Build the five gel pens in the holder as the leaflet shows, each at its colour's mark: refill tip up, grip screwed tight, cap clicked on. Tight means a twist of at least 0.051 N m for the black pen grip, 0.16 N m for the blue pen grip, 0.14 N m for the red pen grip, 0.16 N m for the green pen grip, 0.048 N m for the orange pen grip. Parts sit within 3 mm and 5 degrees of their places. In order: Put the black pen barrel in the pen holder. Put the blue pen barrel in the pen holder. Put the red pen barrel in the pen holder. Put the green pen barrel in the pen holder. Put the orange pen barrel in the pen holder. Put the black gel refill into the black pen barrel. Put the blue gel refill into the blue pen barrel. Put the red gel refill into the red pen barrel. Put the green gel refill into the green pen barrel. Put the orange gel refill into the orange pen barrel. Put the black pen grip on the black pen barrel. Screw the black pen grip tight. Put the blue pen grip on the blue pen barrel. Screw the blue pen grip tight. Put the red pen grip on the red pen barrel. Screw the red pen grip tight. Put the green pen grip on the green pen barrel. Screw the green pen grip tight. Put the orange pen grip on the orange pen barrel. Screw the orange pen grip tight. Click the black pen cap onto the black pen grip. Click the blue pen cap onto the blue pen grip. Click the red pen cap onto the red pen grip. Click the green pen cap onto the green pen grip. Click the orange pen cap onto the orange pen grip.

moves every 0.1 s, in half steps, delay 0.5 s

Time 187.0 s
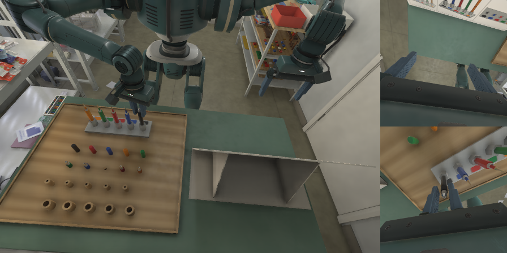C554 R467627354500600501400500502021e398561383 L583598357500600500400500506110e613533425

hold
hold
R500500500500500500479
hold
hold
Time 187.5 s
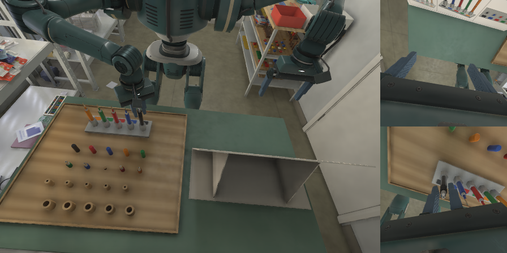C554 R467627354501600501416501446021e398562383 L583598357500600500400500506110e613533425

hold
R498500499500504500500
R498500499500538500500
R500500500499580502500
R500500500499600502500e503494499
R500500500499606502500
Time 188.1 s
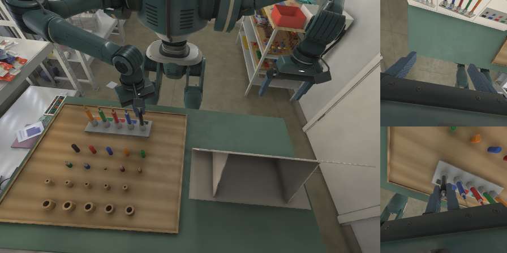C554 R467627354500600501416501445013e398562383 L583598357500600500400500506110e613533425

R500500500500606500500
R500500500500606500500e502490501
R500500500499606502500
R500500500499608502500
R500500500500608500500
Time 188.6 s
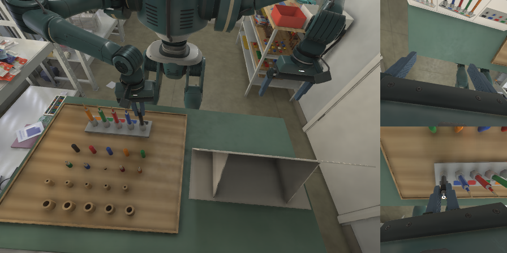C554 R467627354500600501401500513013e398561383 L583598357500600500400500506110e613532425

R500500500500606500500
R502500501500608500500
R503500499499608502500
R501500498499606502500e505492498
R500500500500606500500
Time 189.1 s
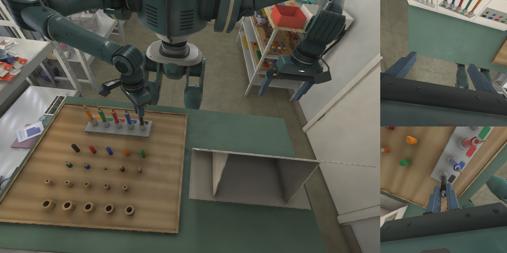C554 R467627354500600501459500591013e398559383 L583598357500600500400500506110e613533425

R500500500500608500500
R500500500500608500500e502490501
R503500499499606502500
R503500499499608502500
R500500500498608499500
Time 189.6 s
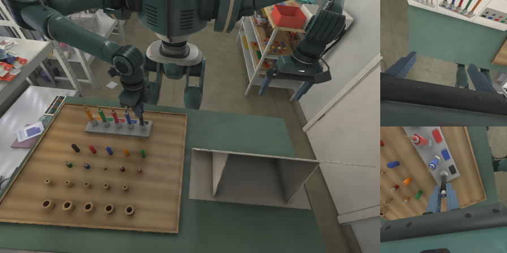C554 R467627354500600501556499583013e399558383 L583598357500600500400500506110e613533425

R500500500498606499500
R501500498500606500500e502488501
R501500498499606502500
R501500498499570502500
R500500500500526500500
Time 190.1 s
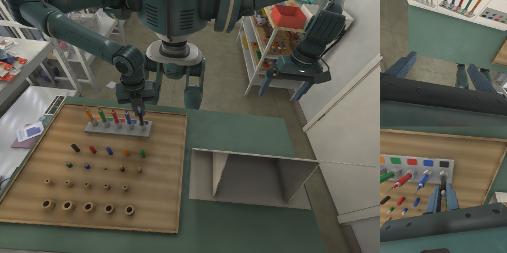C554 R467627354500600501600500505013e399556383 L583598357500600500400500506110e613533425

hold
hold
R501500498498500499514
R501500498498500499508
hold
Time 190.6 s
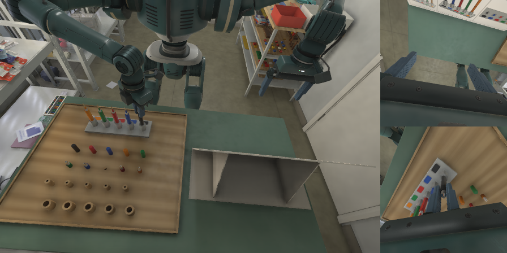C554 R467627354500600501572501430013e400554383 L583598357500600500400500506110e613533425

hold
R499500502500496500500
R499500502500464500500
R500500500500424500500
R500502500502404501500
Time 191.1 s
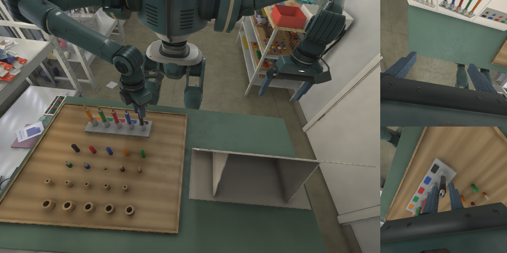C554 R467627354500600500571500430021e400554383 L583598357500600500400500506110e613533425

R500502500500398500500
R500500500501398498500
R500500500501398498500
R500500500500396500500e500500500
R500500500500398500500
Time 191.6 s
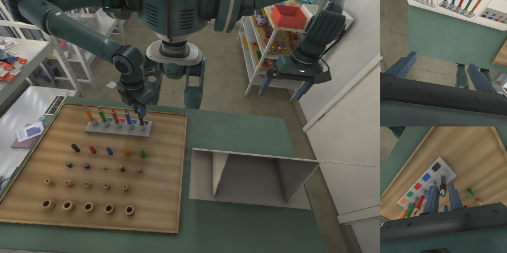C554 R467627354500600500592500461021e399556383 L583598357500600500400500506110e613533425

R500500500501400498500
R498500499501398498500
R500500500500396500500
R500500500500398500500
R500500500501398498500
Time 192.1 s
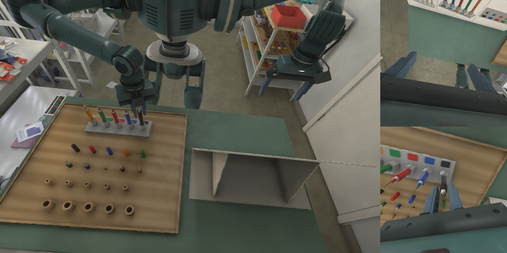C554 R467627354500600501578500563021e399557383 L583598357500600500400500506110e613533425

R500500500501398498500e500498500
R500500500500398500500
R500500500500398500500
R500500500501398498500
R500500500501398498500
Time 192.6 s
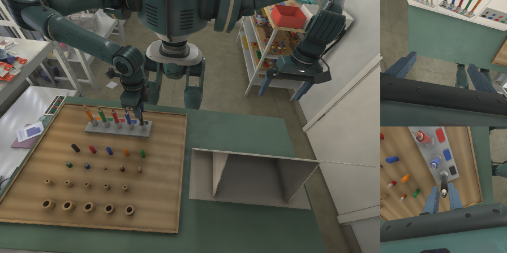C554 R467627354500600501501499600021e398560383 L583598357500600500400500506110e613533425

R500500500500398500500
R500500500500400500500
R500500500501432498500
hold
R500500500500496500500
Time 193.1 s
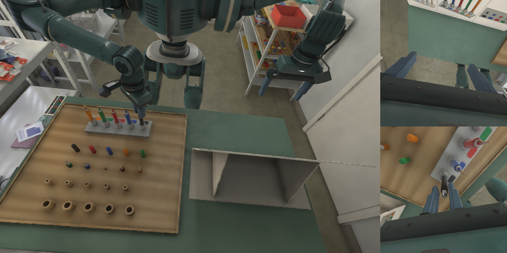C554 R467627354500600501418500557021e398561383 L583598357500600500400500506110e613533425

hold
R500500500500500500479
hold
hold
hold
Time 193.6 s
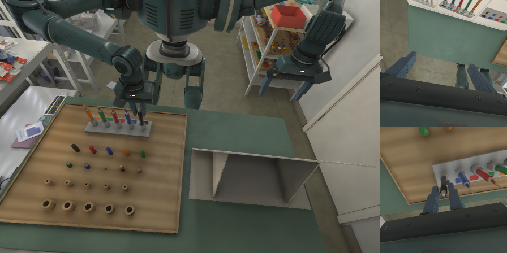C554 R467627354501600501400501501021e398562383 L583598357500600500400500506110e613533425

R500500500500516500500
R500500500499556502500e503492499
R500500500499588502500
R500500500500598500500
R500500500500600500500
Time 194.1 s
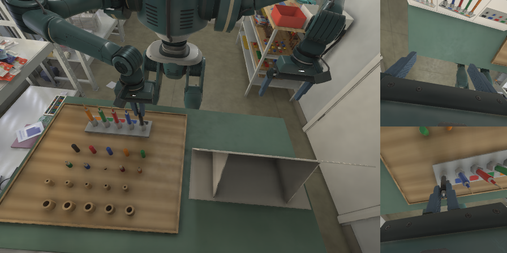C554 R467627354501600501400501501013e398562383 L583598357500600500400500506110e613533425

R500500500500600500500e502488501
R502500501499602502500
R502500501499602502500
R501500498500600500500
R501500498500598500500
